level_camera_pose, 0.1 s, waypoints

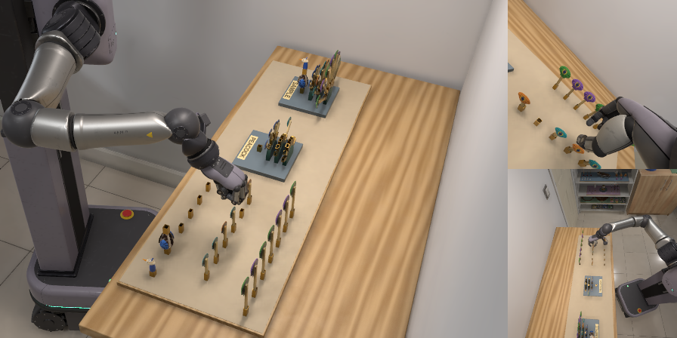R 4 881 889, 3 100 9, 92 0 -39, 10, tips 12 23 104, 13 55 106, 6 37 62, -8 34 55. Base. Camera 1015, 4 67 74, 100 -6 0
R501720472503600509592500461010t500500500i500500500m500500500r500500500 B500500500

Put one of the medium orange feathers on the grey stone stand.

R498735465505599514592500461011t500500501r500500499 B501500500
